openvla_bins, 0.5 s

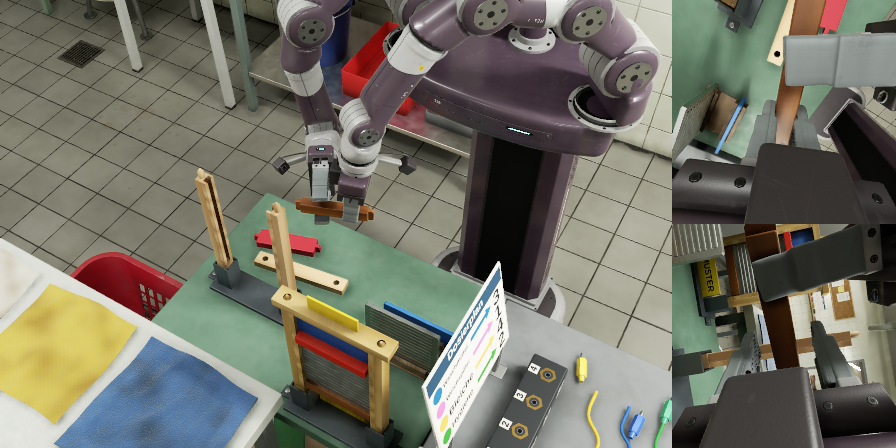R -28 -32 1458, -1 75 -66, -4 -66 -75, 54. L 30 -25 1445, -6 63 77, 21 -75 63, 18. Base. Camera 1305, -5 -65 -76

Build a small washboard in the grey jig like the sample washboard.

128 128 128 128 128 128 35 128 128 128 128 128 128 0 128 128 128
